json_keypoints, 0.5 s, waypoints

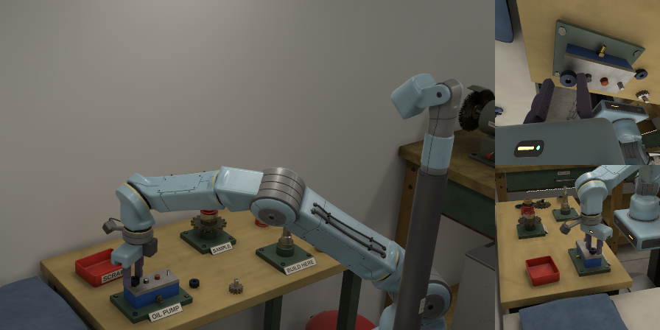R 498 454 87, 0 1 -100, 46 -89 -1, 37. Base. Camera -824 1228 1029, 71 -58 -40, -61 -79 6
{"arm": {"points": [498.3, 452.6, 207.1, 484.5, 479.2, 87.4, 510.9, 428.4, 86.8]}, "base": [0.0, 0.0, 0.000]}

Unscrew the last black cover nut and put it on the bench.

{"arm": {"points": [495.5, 453.5, 207.2, 491.7, 464.2, 87.4, 498.5, 445.4, 87.1]}}
